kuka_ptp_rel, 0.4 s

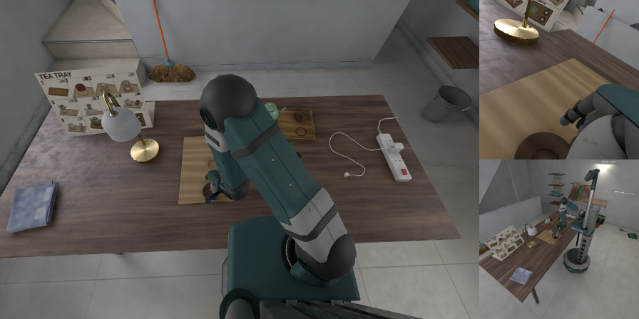R joints -43 49 140 -49 30, 331 297 44, -11 31 -94, 94 34 0, 62, tips 15 -5 124, 15 99 126, 6 44 74. Torso joints 663. Base. Head 0 60. Camera 7 174 848, 50 0 -87, 0 -100 0

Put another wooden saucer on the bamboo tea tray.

PTP_REL {A1 -0.09, A2 3.08, A3 -1.50, A4 -1.55, A5 0.03}
GRIP(61.4)
